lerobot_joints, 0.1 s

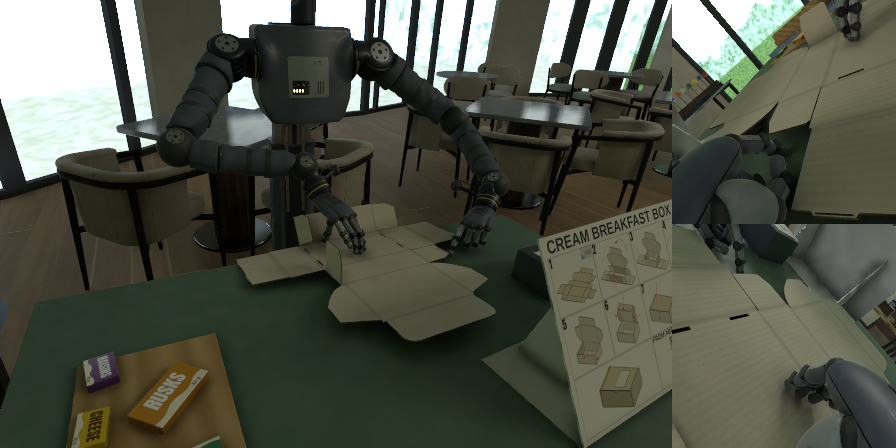R joints 51 31 -89 109 10 -58 62, 476 -6 799, 16 4 -99, 84 53 16, 96, tips 14 -13 123, 21 106 124, 4 106 125, -12 107 121, -27 103 103. L joints 30 53 -48 72 124 -39 -81, 560 302 769, 21 -27 -94, -57 75 -34, 0, tips 32 -78 94, 29 -110 121, 5 -40 64, -10 -37 58, -22 -37 54. Torso joints 708. Base. Camera 1348 -348 1311, -84 31 -44, 33 94 3
{"right_j1.pos": 50.8, "right_j2.pos": 31.4, "right_j3.pos": -88.9, "right_j4.pos": 109.4, "right_j5.pos": 10.4, "right_j6.pos": -58.0, "right_j7.pos": 61.6, "right_grip.pos": 100, "right_thumb_x.pos": 14.5, "right_thumb_y.pos": -13.2, "right_thumb_z.pos": 122.6, "right_index_x.pos": 21.0, "right_index_y.pos": 105.6, "right_index_z.pos": 124.0, "right_middle_x.pos": 3.8, "right_middle_y.pos": 106.2, "right_middle_z.pos": 125.4, "right_ring_x.pos": -12.3, "right_ring_y.pos": 106.7, "right_ring_z.pos": 121.5, "right_little_x.pos": -27.5, "right_little_y.pos": 102.9, "right_little_z.pos": 103.0, "left_j1.pos": 29.9, "left_j2.pos": 52.8, "left_j3.pos": -48.4, "left_j4.pos": 71.6, "left_j5.pos": 124.0, "left_j6.pos": -39.3, "left_j7.pos": -81.3, "left_grip.pos": 0, "left_thumb_x.pos": 32.4, "left_thumb_y.pos": -77.6, "left_thumb_z.pos": 94.2, "left_index_x.pos": 29.0, "left_index_y.pos": -109.8, "left_index_z.pos": 121.4, "left_middle_x.pos": 5.1, "left_middle_y.pos": -40.4, "left_middle_z.pos": 64.3, "left_ring_x.pos": -10.0, "left_ring_y.pos": -37.4, "left_ring_z.pos": 58.5, "left_little_x.pos": -22.3, "left_little_y.pos": -37.2, "left_little_z.pos": 54.4, "t1.pos": 708.3, "forward.pos": 0.0, "left.pos": 0.0, "turn_left.pos": 0.0}

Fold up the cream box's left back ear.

{"right_j1.pos": 49.9, "right_j2.pos": 31.5, "right_j3.pos": -89.1, "right_j4.pos": 108.6, "right_j5.pos": 9.0, "right_j6.pos": -56.9, "right_j7.pos": 62.1, "right_grip.pos": 100, "right_thumb_x.pos": 15.5, "right_thumb_y.pos": -10.2, "right_thumb_z.pos": 123.6, "right_index_x.pos": 21.6, "right_index_y.pos": 105.9, "right_index_z.pos": 124.1, "right_middle_x.pos": 3.9, "right_middle_y.pos": 106.2, "right_middle_z.pos": 125.5, "right_ring_x.pos": -12.0, "right_ring_y.pos": 107.1, "right_ring_z.pos": 121.4, "right_little_x.pos": -27.8, "right_little_y.pos": 104.9, "right_little_z.pos": 102.4, "left_j1.pos": 30.3, "left_j2.pos": 52.4, "left_j3.pos": -48.9, "left_j4.pos": 71.8, "left_j5.pos": 123.4, "left_j6.pos": -38.9, "left_j7.pos": -80.5, "left_grip.pos": 0, "left_thumb_x.pos": 33.0, "left_thumb_y.pos": -77.9, "left_thumb_z.pos": 94.1, "left_index_x.pos": 29.2, "left_index_y.pos": -110.4, "left_index_z.pos": 121.4, "left_middle_x.pos": 5.1, "left_middle_y.pos": -40.4, "left_middle_z.pos": 64.2, "left_ring_x.pos": -10.0, "left_ring_y.pos": -37.8, "left_ring_z.pos": 59.2, "left_little_x.pos": -22.1, "left_little_y.pos": -37.2, "left_little_z.pos": 54.3, "t1.pos": 707.9, "forward.pos": 0.1, "left.pos": 0.0, "turn_left.pos": 0.0}
